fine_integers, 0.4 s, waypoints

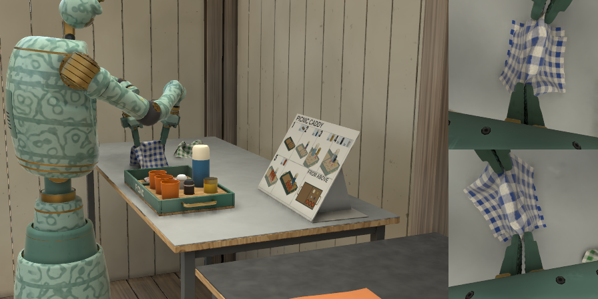R 439 121 110, -21 14 -97, 1 99 14, 6. L 330 118 110, 19 15 -97, 5 -99 -14, 2. Base. Camera -256 -2318 556, 36 91 -19, 93 -37 0
43920,12077,10964,91,-29235,-2094,640,32963,11761,10953,-29805,-465,-2965,181,0,0,0

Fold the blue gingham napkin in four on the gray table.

43886,13229,13660,-43,-29196,-3126,753,33035,12981,13570,-29131,-461,-2907,118,1,5,3
